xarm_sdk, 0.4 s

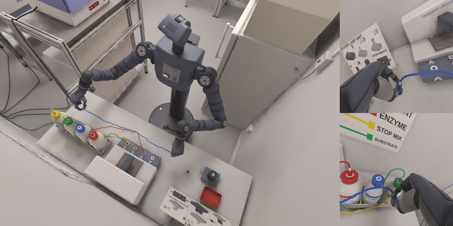R 577 -394 1068, 20 15 -97, 90 -41 12, 2, tips 15 36 124, 15 61 125, 7 45 62, -10 42 56, -22 42 51. L 515 240 935, 14 -8 -99, -93 -35 -11, 4, tips 15 -32 125, 16 -57 126, 7 -45 63, -10 -43 56, -22 -42 51. Base. Camera 829 333 2060, -45 -20 -87, -48 88 5
right.set_servo_cartesian([576.7, -393.5, 1068.0, 172.9, -12.3, 67.0])
right.set_gripper_position(15)
right.move_thumb(14.8, 36.3, 123.8)
right.move_index(15.5, 60.7, 125.2)
right.move_middle(6.8, 45.3, 62.2)
right.move_ring(-10.4, 42.5, 56.0)
right.move_little(-22.0, 41.7, 50.8)
left.set_servo_cartesian([514.5, 239.6, 934.6, -173.7, -6.9, -70.4])
left.set_gripper_position(38)
left.move_thumb(14.9, -31.8, 124.5)
left.move_index(15.8, -57.2, 126.1)
left.move_middle(6.6, -45.1, 63.0)
left.move_ring(-9.8, -43.3, 56.2)
left.move_little(-21.8, -41.6, 50.9)
base.move(0.0, 0.0, 0.0)

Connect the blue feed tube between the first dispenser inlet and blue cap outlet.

right.set_servo_cartesian([639.8, -369.9, 1119.6, 176.7, -34.4, 57.9])
right.set_gripper_position(0)
right.move_thumb(17.9, 61.3, 112.7)
right.move_index(20.4, 35.2, 114.3)
right.move_middle(6.8, 45.3, 62.1)
right.move_ring(-10.6, 42.7, 56.0)
right.move_little(-21.5, 41.7, 50.6)
left.set_servo_cartesian([540.3, 198.5, 936.1, -174.5, -25.0, -66.0])
left.set_gripper_position(0)
left.move_thumb(16.4, -45.9, 120.2)
left.move_index(17.9, -43.2, 121.1)
left.move_middle(6.6, -45.0, 62.7)
left.move_ring(-9.9, -43.5, 56.2)
left.move_little(-21.5, -41.6, 50.8)
